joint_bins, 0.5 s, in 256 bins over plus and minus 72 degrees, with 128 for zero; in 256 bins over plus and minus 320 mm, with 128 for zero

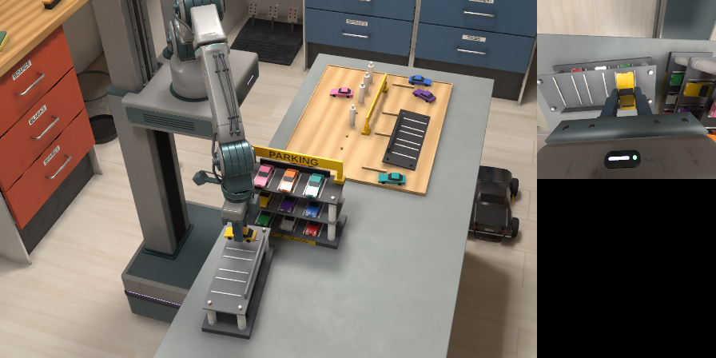R joints 57 45 0 88 -2 49 -62, 371 -482 952, -3 1 -100, -11 99 1, 28. Torso joints 589. Base. Camera 801 -1412 2041, -26 69 -67, 95 32 -4

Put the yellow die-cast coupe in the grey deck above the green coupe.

128 130 128 129 128 124 128 0 128 128 128 128
